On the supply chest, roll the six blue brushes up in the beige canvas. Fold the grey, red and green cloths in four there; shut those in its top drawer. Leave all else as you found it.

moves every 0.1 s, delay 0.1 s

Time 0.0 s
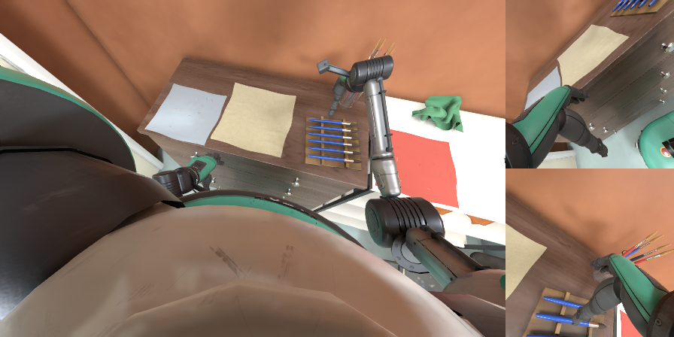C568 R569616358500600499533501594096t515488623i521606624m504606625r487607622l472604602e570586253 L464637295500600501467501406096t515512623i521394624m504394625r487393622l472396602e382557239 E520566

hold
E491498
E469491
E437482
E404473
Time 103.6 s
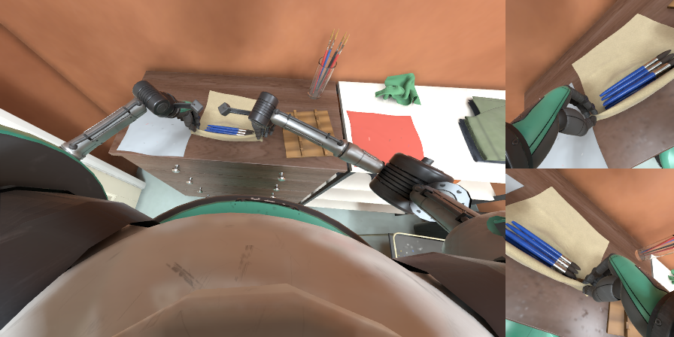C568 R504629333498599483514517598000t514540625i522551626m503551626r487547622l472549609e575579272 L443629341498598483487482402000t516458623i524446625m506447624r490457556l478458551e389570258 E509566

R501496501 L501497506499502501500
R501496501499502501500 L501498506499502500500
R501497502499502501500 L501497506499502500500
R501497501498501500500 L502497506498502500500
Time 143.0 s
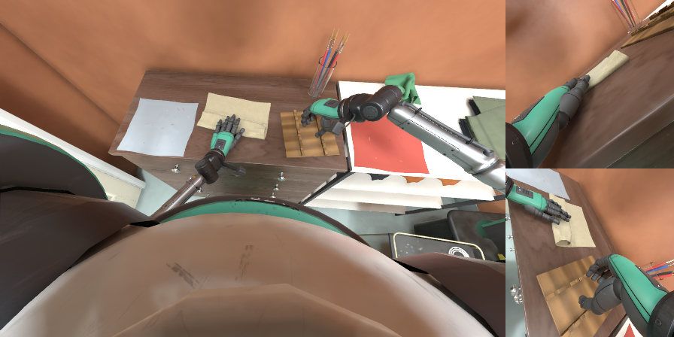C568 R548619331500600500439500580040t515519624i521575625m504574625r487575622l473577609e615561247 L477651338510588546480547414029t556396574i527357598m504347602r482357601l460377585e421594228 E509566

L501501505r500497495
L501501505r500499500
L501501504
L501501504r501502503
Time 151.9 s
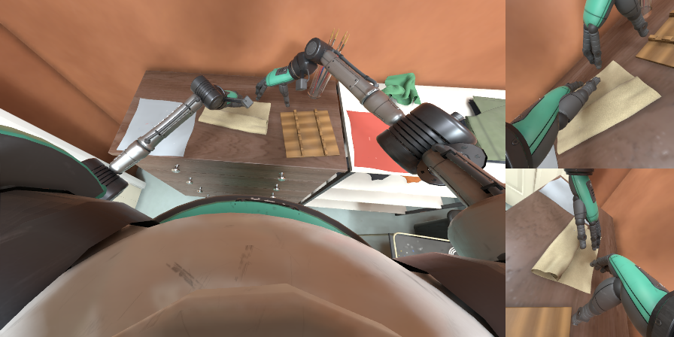C568 R517624367500600500405500531096t515488623i521606624m504606625r487607622l472604602e572562286 L479628354500600496478496403041t575420590i524369610m504359613r484360603l461379587e414585271 E509566

Lt446562516i499514507r502518510l507510509
Lt462533501i499506503m500511502r501513505
Li500503501r501508503l502505503
Lt494505498
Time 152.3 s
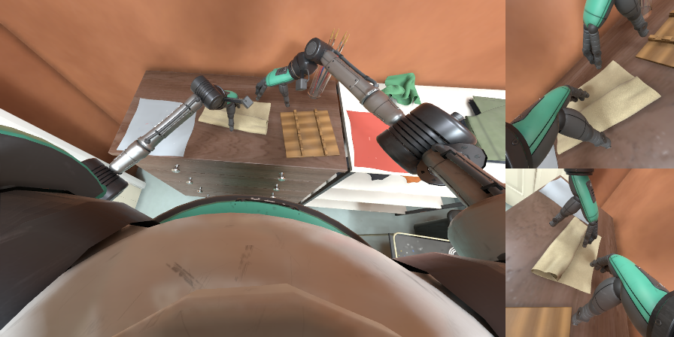C568 R517624367500600500405500531096t515488623i521606624m504606625r487607622l472604602e572562286 L479628354500600496478496403096t522507625i521393624m504392625r487387620l470393600e414585271 E509566

R501500500 L501500500
R502500499 L503500499 B500502500
R504500499 L504499499t499501500i500497499 B500504500
R505499499 L505499499 B500506500
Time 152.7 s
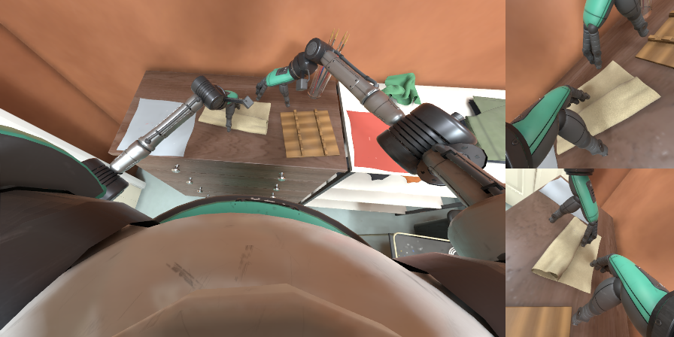C568 R517624367500600500405499531096t515488623i521606624m504606625r487607622l472604602e572563286 L479629354500600496478496403096t516512623i521397625m504394626r488393622l473399604e414585271 E509566

R506499499 L506500499 B500507500
R507500499 L507500499 B500508500
R509500499 L509500499 B500509500
R511499498 L511500498 B500511500
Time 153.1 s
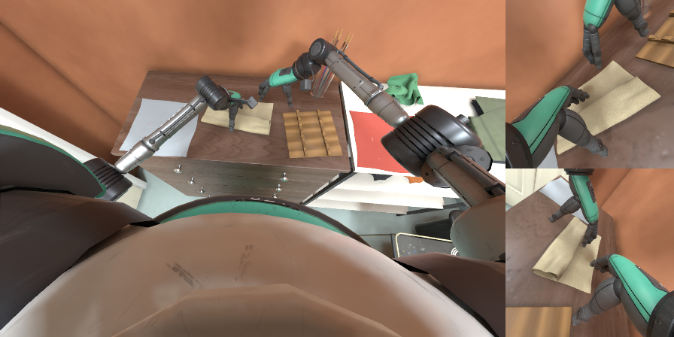C568 R520624366500600500405500531096t515488623i521606624m504606625r487607622l472604602e574563285 L482628354500600496478496403096t515512623i521395624m504394626r488393622l473399604e416586271 E509566

R512499498 L512499498 B500512500
R512500498 L512499498 B500513500
R513501498 L513500498 B500514500
R514500497 L515500497 B500515500
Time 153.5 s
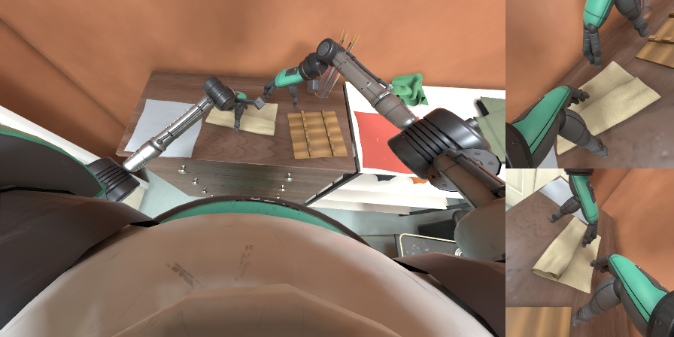C568 R525623366500600501405499531096t515488623i521606624m504606625r487607622l472604602e577563284 L487628353500600496478496403096t515512623i521395624m504394626r488393622l473399604e419587272 E509566

R515499497 L515499497 B500515500
R516500497 L515500498 B500515500
R516500498 L516500497 B500516500
R517500498e509496498 L516499497 B500517500
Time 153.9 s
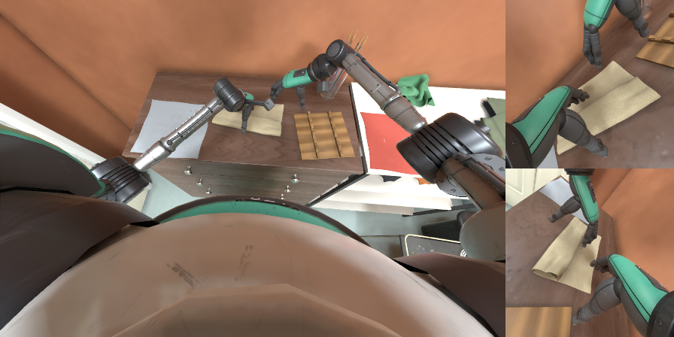C568 R532624364500600501405499531096t515488623i521606624m504606625r487607622l472604602e581564282 L494629352500600496478496403096t515512623i521395624m504394626r488393622l473399604e424588273 E509566

R516499497e510496497 L516499498 B500517500
R516499497500500499500e509498497 L516500498 B500516500
R516500497 L517500497 B500516500
R517500498 L516499497 B500516500
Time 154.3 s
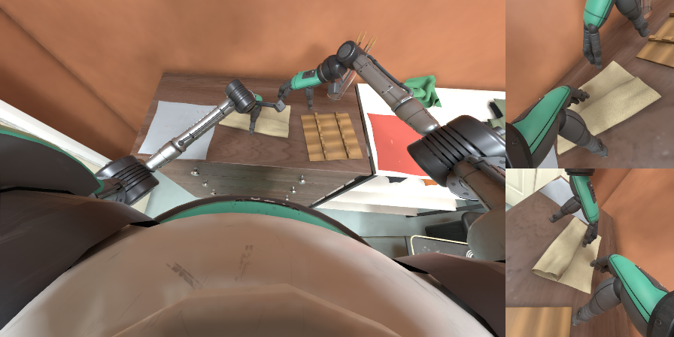C568 R539624363500600500405500531096t515488623i521606624m504606625r487607622l472604602e586563280 L501629351500600496478496403096t515512623i521395624m504394626r488393622l473399604e430589275 E509566

R515500498 L515500497 B500515500
R514500497 L514500498 B500514500
R513500497 L513499498 B500514500
R513500498 L513499498 B500513500
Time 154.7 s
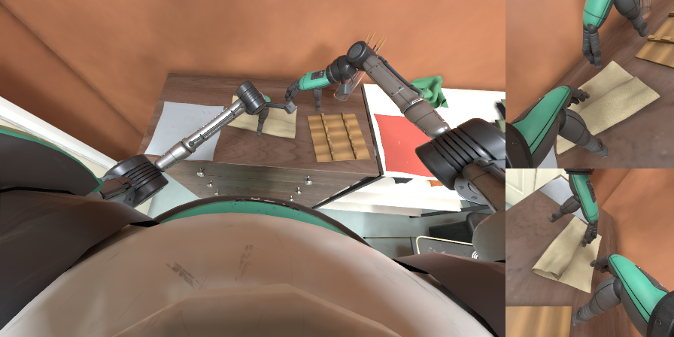C568 R546624363500600500405500531096t515488623i521606624m504606625r487607622l472604602e589563278 L508629350500600496478496403096t515512623i521395624m504394626r488393622l473399604e435590276 E509566

R512499498 L512500498 B500512500
R510499498 L510500498 B500511500
R509500498 L509500498 B500509500
R508500499 L508499499 B500508500
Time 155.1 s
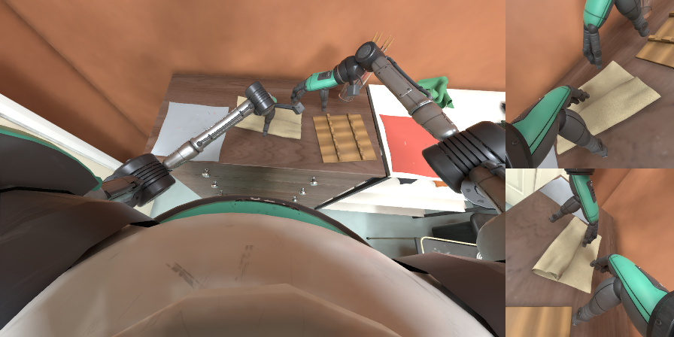C568 R551624362500600500405500531096t515488623i521606624m504606625r487607622l472604602e591563277 L513629349500600496478496403096t515512623i521395624m504394626r488393622l473399604e438590276 E509566

R507500499 L507499499 B500507500
R505500499 L505499499 B500505500
R503500499 L503500499 B500503500
R502499500
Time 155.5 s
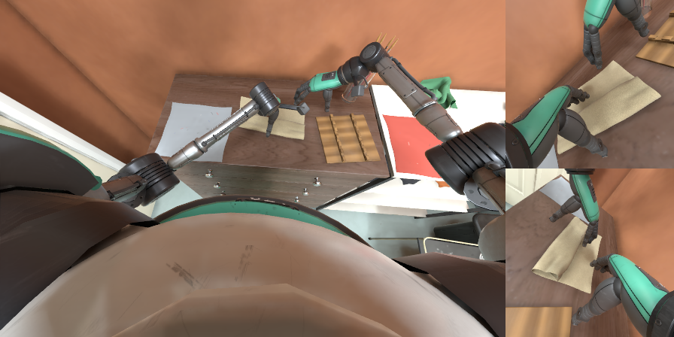C568 R554624361500600500405500531096t515488623i521606624m504606625r487607622l472604602e592563276 L515629349500600496478496403096t515512623i521395624m504394626r488393622l473399604e441590277 E509566

hold
hold
hold
hold
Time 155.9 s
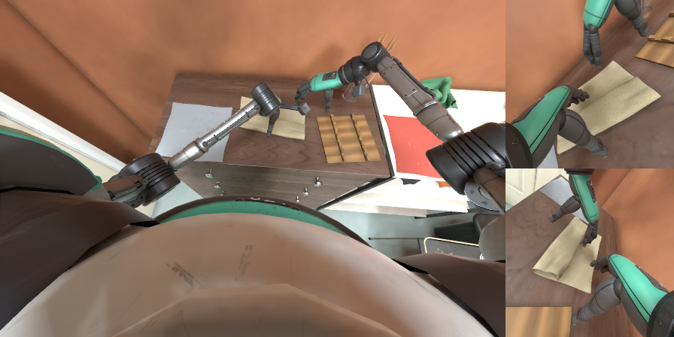C568 R554624361500600500405500531096t515488623i521606624m504606625r487607622l472604602e592563276 L516629349500600496478496403096t515512623i521395624m504394626r488393622l473399604e441590277 E509566

R494500503
R488500507500501500500 Le496497505
R484501510500502500500 L500500500
R481502511500502500500 Le495496506
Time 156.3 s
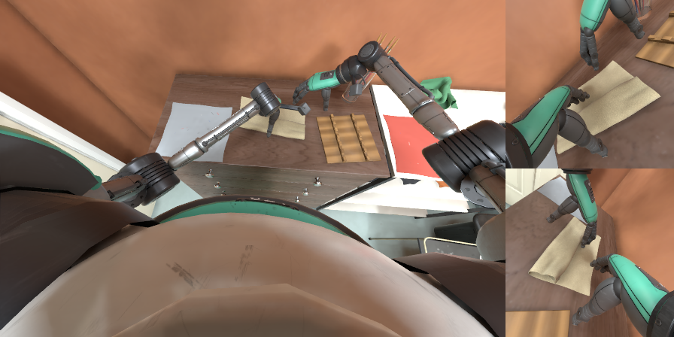C568 R551624363500600500405500532096t515488623i521606624m504606625r487607622l472604602e590562278 L516629349500600496478496403096t515512623i521395624m504394626r488393622l473399604e440589278 E509566

R481503511500502499500 L500501500
R483503510500502499500 L500501500
R484505509500502500500 L500501499
R485506508500502500500 L500501499500500501500
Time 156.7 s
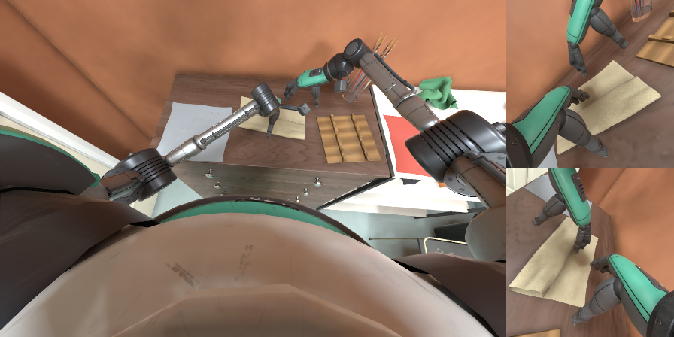C568 R544625367501600500406501535096t515488623i521606624m504606625r487607622l472604602e583562282 L516629349500600496478496403096t515512623i521395624m504394626r488393622l473399604e439588279 E509566

R486506508500502500500 L500502500
R487506508 L500502500
R488509506500501500500 L500503500
R490512504 L500505500
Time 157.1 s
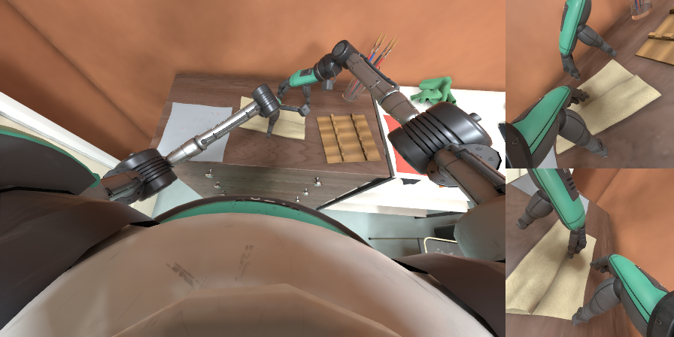C568 R537628371501600499407501537096t515488623i521606624m504606625r487607622l472604602e575561286 L516630349499600496478496403096t515512623i521395624m504394626r488393622l473399604e439588279 E509566

R493512504 L500506500499500500500
R496509503 L500505500
R498505501
hold
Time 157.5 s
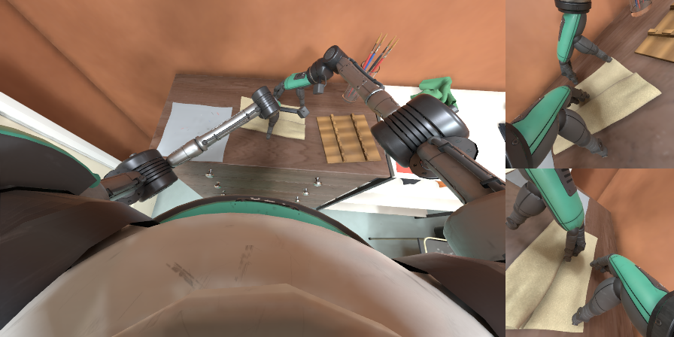C568 R534633373500600499407501537096t515488623i521606624m504606625r487607622l472604602e567560288 L516632349499600495478495403096t515512623i521395624m504394626r488393622l473399604e440589279 E509566

hold
hold
R500501499500500499500 L501502502
R499503498 L501504503
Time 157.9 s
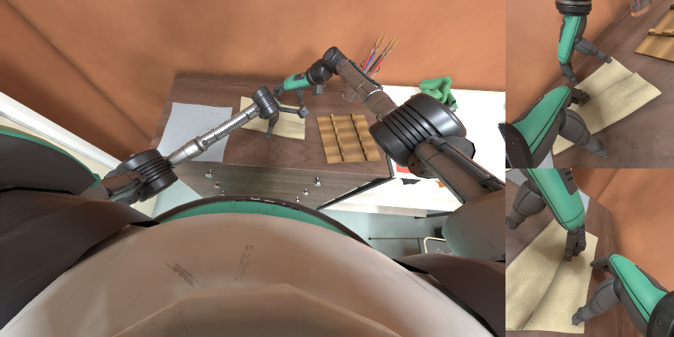C568 R534634373501600499407501538096t515488623i521606624m504606625r487607622l472604602e567560288 L516633349499600495478495403096t515512623i521395624m504394626r488393622l473399604e440589279 E509566

R499505498 L501504503
R500505498 L500505502
R500504498 L500505501
R500504499501500499500 L500505500
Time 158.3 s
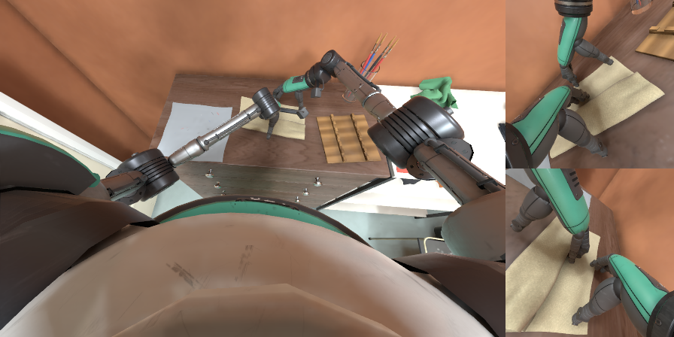C568 R534636372501600499407502538096t515488623i521606624m504606625r487607622l472604602e567561288 L516635350499600495478495403096t515512623i521395624m504394626r488393622l473399604e441588279 E509566

hold
R500501499500500500500
hold
R500500500
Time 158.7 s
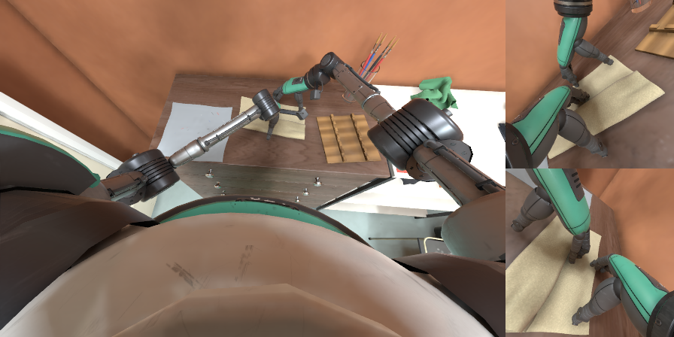C568 R534637372502600500407502538096t515488623i521606624m504606625r487607622l472604602e567562287 L516636350499600495478495403096t515512623i521395624m504394626r488393622l473399604e441589279 E509566

hold
hold
Lm499500499
R500501500
R500503500
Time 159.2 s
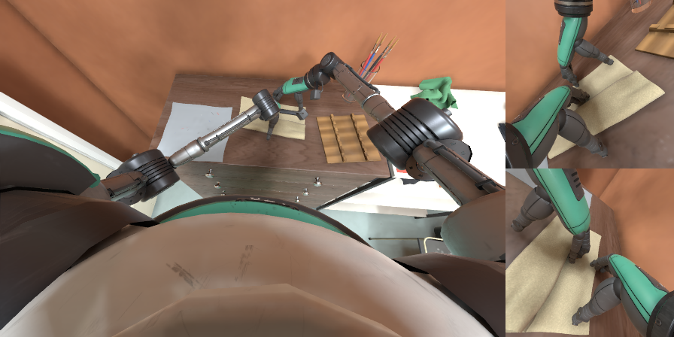C568 R534637372502600500407502538096t515488623i521606624m504606625r487607622l472604602e567562288 L516636350499600495478495403096t515512623i521395624m504394625r488393622l473399604e441589279 E509566

R500504500
R500504500
R501505499 L500500500
hold
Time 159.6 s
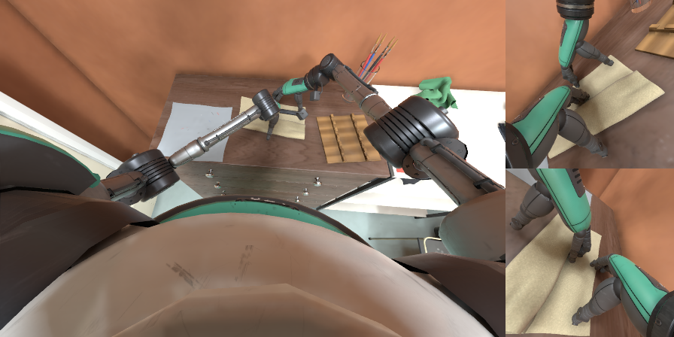C568 R533638372501600501407501537096t515488623i521606624m504606625r487607622l472604602e565561288 L516636350499600495478495403096t515512623i521395624m503394625r488393622l473399604e441589279 E509566

hold
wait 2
R500504499 L500500500
hold
hold
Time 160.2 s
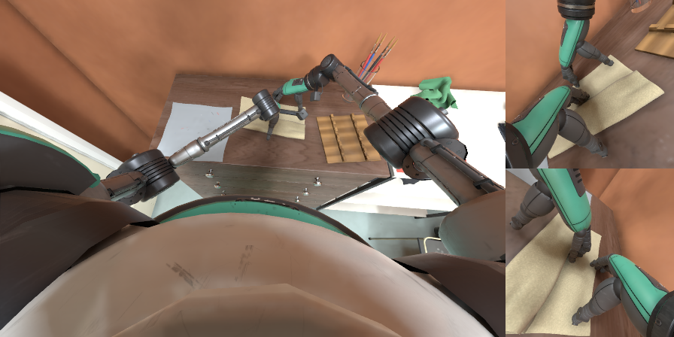C568 R533638372501600501407500537096t515488623i521606624m504606625r487607622l472604602e565561288 L516636350499600495478495403096t515512623i521395624m503394625r488393622l473399604e441589279 E509566

hold
hold
hold
Rm500500501 L500500500
